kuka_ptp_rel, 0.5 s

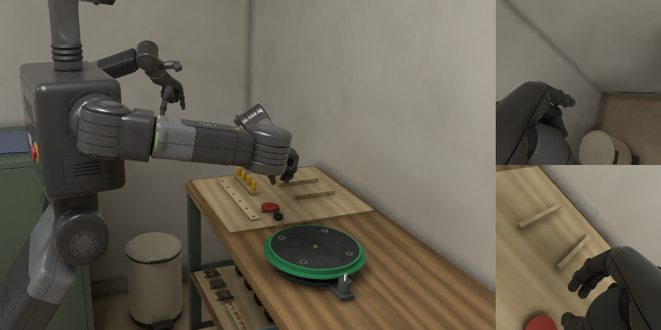R joints 80 18 -89 87 -134 71 -111, 555 -6 103, 0 0 -100, 99 12 0, 25, tips 15 27 125, 24 67 125, 6 67 125, -9 40 66, -21 39 59. L joints 22 77 -6 123 54 -94 61, 399 437 221, 0 0 -100, -84 -54 0, 72, tips 15 12 123, 16 -106 124, 6 -44 74, -10 -40 66, -21 -39 59. Torso joints 355. Base. Camera -214 -1195 668, 46 82 -35, 88 -48 3

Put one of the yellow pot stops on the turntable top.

R: PTP_REL {A1 -0.08, A2 0.48, A3 0.07, A4 0.20, A5 0.07, A6 -0.30, A7 -0.16}
L: PTP_REL {A1 1.31, A2 -0.59, A3 -0.94, A4 0.33, A5 -0.38, A6 -0.95, A7 0.11}
SET_base({forward -9.5, left 105.4, turn_left -0.21})
